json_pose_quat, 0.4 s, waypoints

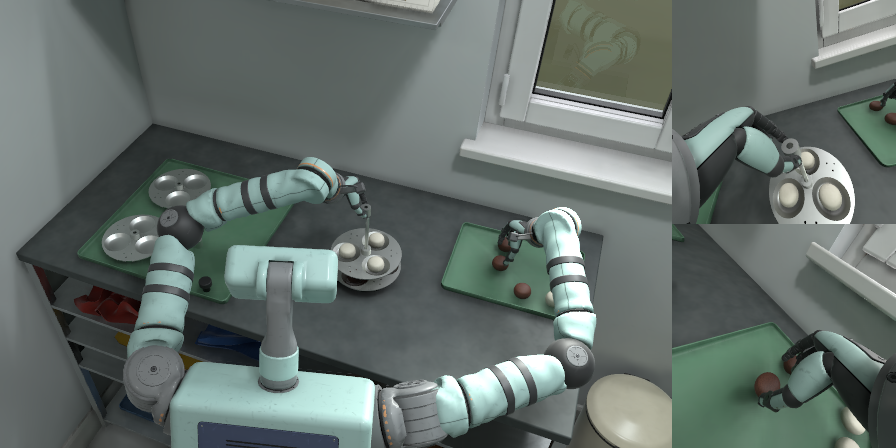R 644 -432 58, -4 30 -95, 99 13 0, 36, tips 13 6 105, 13 73 106, 6 36 62. L 594 -108 198, 0 -47 -88, -100 1 0, 9, tips 13 -24 104, 13 -53 106, 6 -38 53. Base. Camera -476 -177 1155, 73 9 -68, 12 -99 0
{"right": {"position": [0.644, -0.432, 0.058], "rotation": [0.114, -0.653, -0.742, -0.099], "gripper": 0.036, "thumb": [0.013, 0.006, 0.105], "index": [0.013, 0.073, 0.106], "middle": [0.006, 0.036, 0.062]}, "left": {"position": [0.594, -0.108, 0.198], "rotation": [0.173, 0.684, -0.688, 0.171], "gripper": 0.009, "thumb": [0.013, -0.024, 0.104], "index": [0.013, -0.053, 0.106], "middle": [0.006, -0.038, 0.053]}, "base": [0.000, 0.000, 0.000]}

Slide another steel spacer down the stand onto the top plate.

{"right": {"position": [0.644, -0.431, 0.059], "gripper": 0.037, "middle": [0.006, 0.036, 0.061]}, "left": {"position": [0.594, -0.112, 0.162], "rotation": [0.175, 0.686, -0.685, 0.174], "gripper": 0.000, "thumb": [0.013, -0.034, 0.102], "index": [0.015, -0.042, 0.102]}}
